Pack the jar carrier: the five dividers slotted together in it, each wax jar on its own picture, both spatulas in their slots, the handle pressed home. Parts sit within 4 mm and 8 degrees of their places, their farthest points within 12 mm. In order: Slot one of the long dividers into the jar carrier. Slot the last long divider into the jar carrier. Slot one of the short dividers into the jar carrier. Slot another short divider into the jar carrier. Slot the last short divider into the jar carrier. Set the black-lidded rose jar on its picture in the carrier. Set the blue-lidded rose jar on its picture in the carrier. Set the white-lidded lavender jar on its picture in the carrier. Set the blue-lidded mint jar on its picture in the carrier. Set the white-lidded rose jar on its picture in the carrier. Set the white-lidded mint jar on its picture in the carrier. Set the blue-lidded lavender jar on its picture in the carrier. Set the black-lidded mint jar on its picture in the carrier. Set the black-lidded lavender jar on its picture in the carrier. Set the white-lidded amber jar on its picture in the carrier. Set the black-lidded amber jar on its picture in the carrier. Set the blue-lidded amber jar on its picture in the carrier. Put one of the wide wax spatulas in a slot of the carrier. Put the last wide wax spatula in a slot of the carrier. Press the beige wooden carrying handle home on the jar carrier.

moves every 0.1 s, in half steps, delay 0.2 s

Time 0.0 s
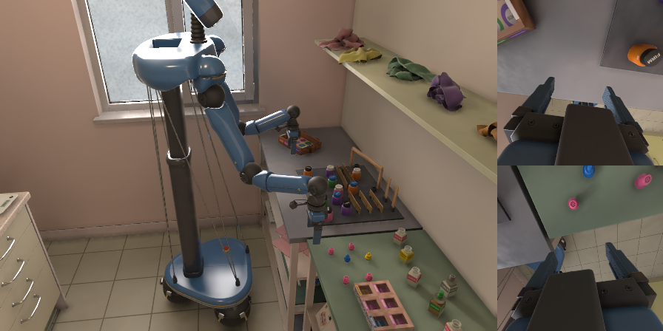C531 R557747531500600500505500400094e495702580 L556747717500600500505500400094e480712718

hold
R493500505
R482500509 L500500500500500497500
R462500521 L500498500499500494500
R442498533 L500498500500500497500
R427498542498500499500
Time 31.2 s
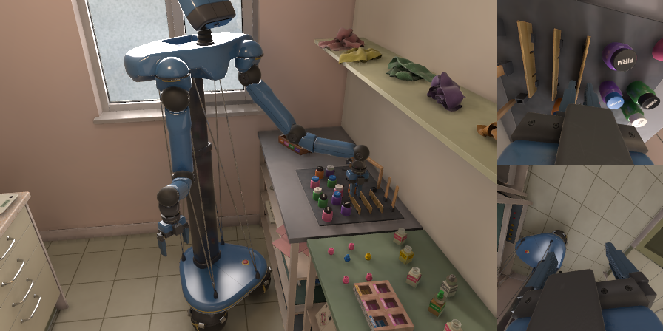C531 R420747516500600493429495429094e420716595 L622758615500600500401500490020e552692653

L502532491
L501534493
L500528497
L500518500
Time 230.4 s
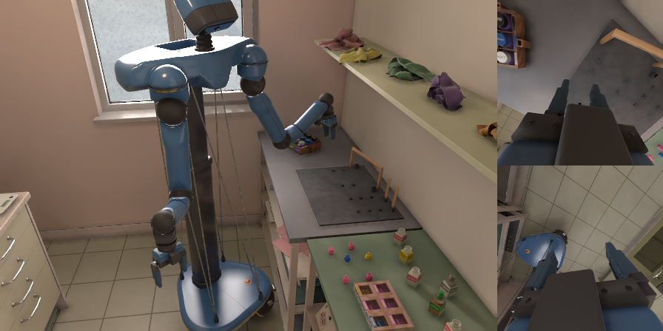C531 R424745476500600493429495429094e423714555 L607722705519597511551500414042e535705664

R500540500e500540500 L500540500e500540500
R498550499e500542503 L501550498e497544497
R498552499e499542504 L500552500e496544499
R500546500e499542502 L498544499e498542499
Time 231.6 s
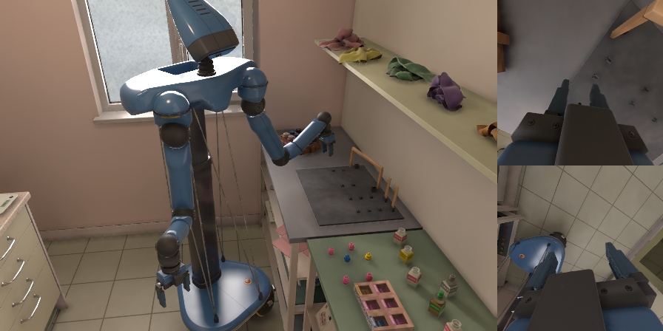C531 R424771477500600493429495429094e423738556 L607749706519597511551500414042e534729664

R500538500e500540500 L500536500e502540501
R500538500e500540500 L500536500e502540501
R500532500e500540497 L500532500e502540501
R500522500e499536494 L500524500e503534503
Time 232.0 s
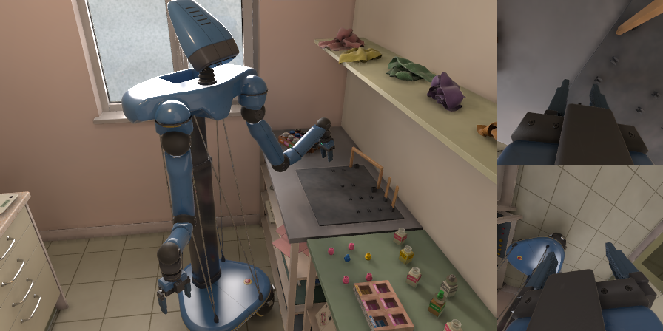C531 R424780477500600493429495429094e423747556 L607758706519597511551500414042e535738664

R500510500
L500502500
hold
hold
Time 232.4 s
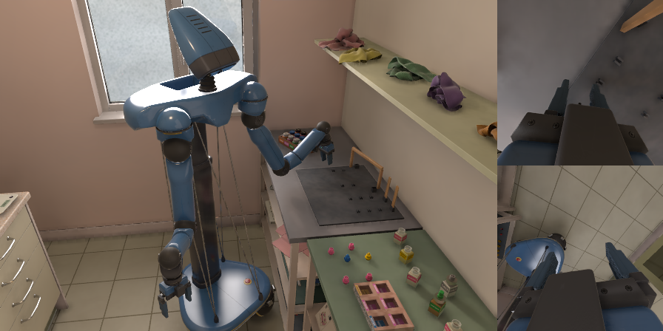C531 R424784477500600493429495429094e423754555 L607762706519597511551500414042e535745664

hold
L509496489501500498482
L517490475501498496500
L532480454499492494500
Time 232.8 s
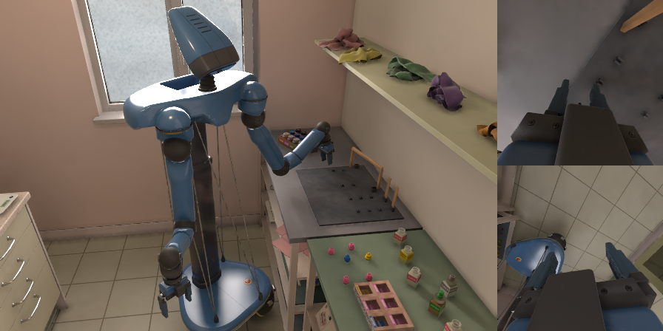C531 R424784477500600493429495429094e423754556 L607762705519597511551500414042e535744664

L546474437499482492500
L554470428496474489500
L553470425492470488500
L555468423489468488500
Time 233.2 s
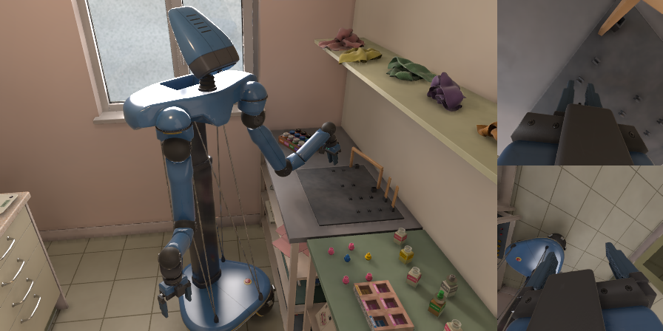C531 R424784477500600493429495429094e423754556 L615757694524596513559497419024e538744661

L555470423489468488500
L555470423488468490500
L555470423485470490500
L555468423484470492500
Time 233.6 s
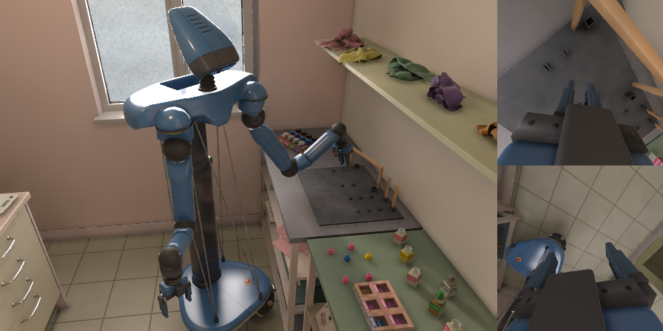C531 R424784477500600493429495429094e423754556 L627751677529595512576485437024e545741655

L553468422484468495500
L553468422483468496500
L553468422481470498500
L552470424482470503500
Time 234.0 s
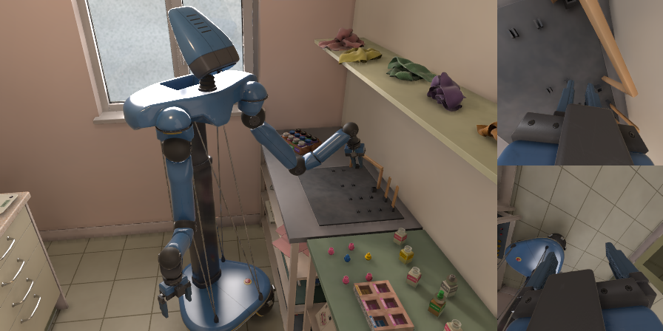C531 R424784477500600493429495429094e423754556 L639744660531595508588475459024e555735650

L550470422482470506500
L549470424484470507500
L545472429486470511500
L540476435489472517500
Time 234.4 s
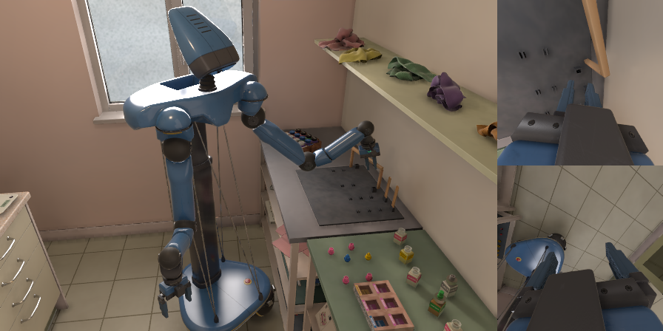C531 R424784477500600493429495429094e423754556 L651737643527596502595474484024e566725643

L533480444492476522500
L521486458496484527500
L513490472500492528500
L513494474500496518500
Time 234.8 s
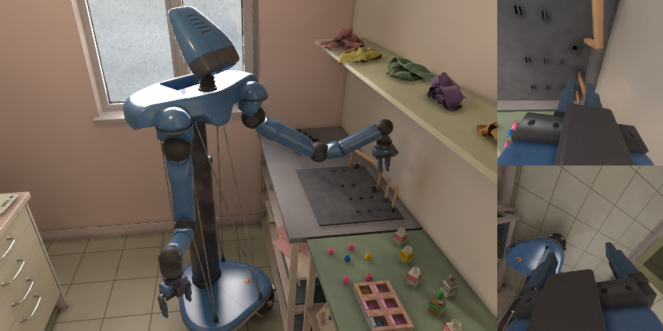C531 R424784477500600493429495429094e423754556 L659732629512599500599489505024e578709637

L517496470499498507500
L515502476
L510506485
L505506494
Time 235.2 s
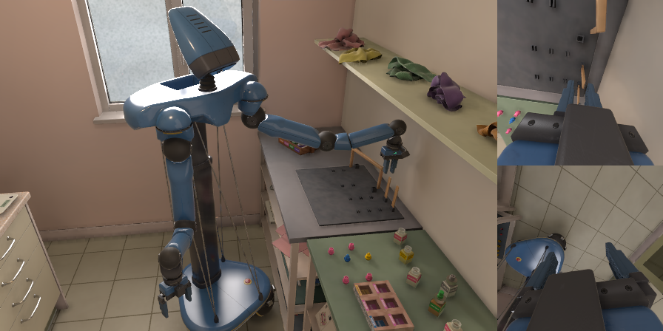C531 R424784477500600493429495429094e423754556 L662731623499600500600501508024e585692633

hold
hold
L500500500
hold
hold
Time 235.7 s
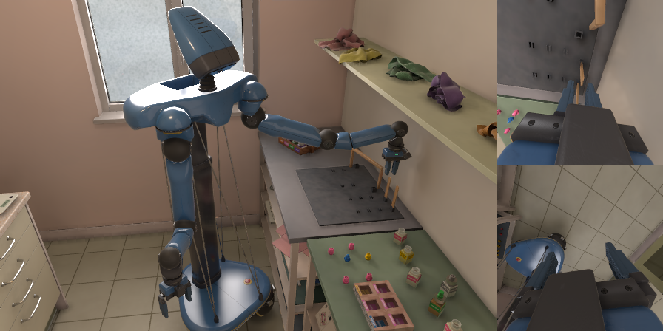C531 R424784477500600493429495429094e423754556 L663732622500600500600500508024e586690632

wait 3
L503514503500498500500
L507530504
L507542504501498498500
L504546501501498498500
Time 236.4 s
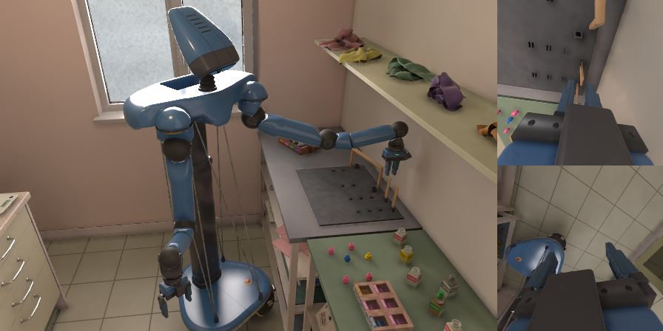C531 R424784477500600493429495429094e423754556 L664734622500600500600500508024e586690632

L500538500
L500524500
hold
L500502500
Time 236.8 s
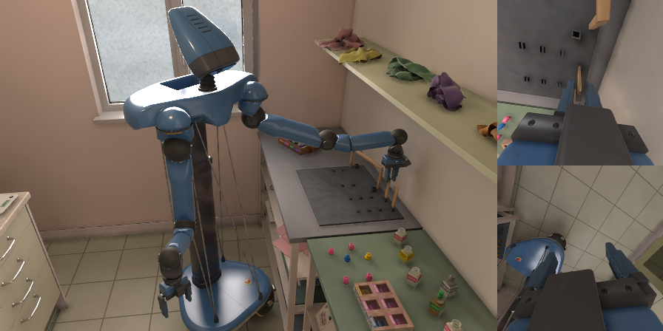C531 R424784477500600493429495429094e423754556 L665743622500600500600500510024e586691632

L500500500500500500476
hold
hold
hold
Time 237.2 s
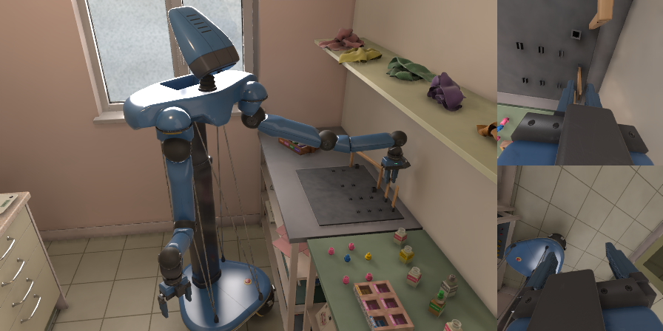C531 R424784477500600493429495429094e423754556 L665744622500600500600500510024e586691632

hold
hold
hold
hold
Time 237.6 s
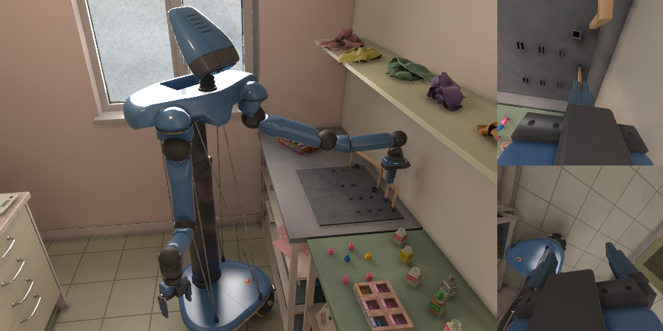C531 R424784477500600493429495429094e423754556 L664744622500600500600500509003e586691632

L503486500
L502470501
L502452501
L502440501500500497500
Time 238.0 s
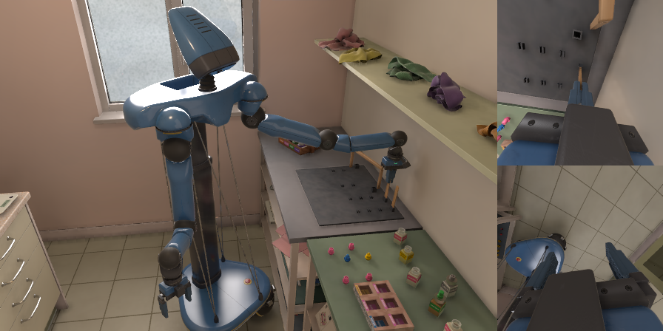C531 R424784477500600493429495429094e423754556 L664743622499600500600501510003e586690632

L499432504499500494500
L494432508501500493500
L492444509502500491500
L495462509502500488500
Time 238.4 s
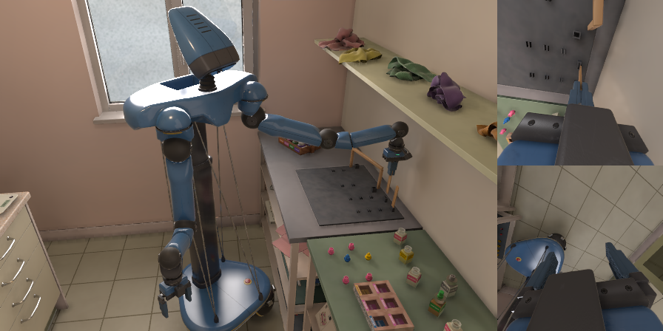C531 R424784477500600493429495429094e423754556 L665731622502600500600498510003e586689632

L498474509499500479500
L501474508497500469500
L496470515497500466500
L488464521499500466500
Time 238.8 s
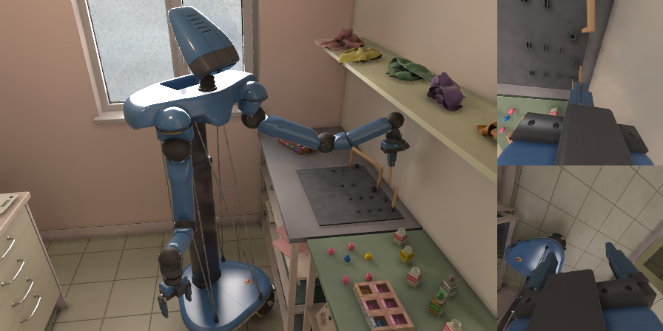C531 R424784477500600493429495429094e423754556 L664721624513599500599487509003e584696633

L479460532502498466500
L469460544502498466500
L458468558502498468500
L446476570506498471500
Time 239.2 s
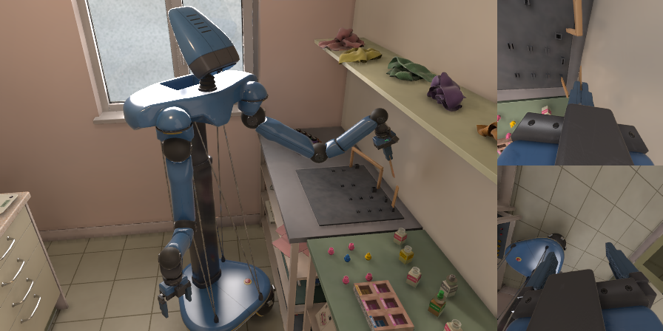C531 R424784477500600493429495429094e423754556 L661714629539592500592461510003e577711635

L441488576507498475500
L438502576508498481500
L442522569
L449540559506500499500
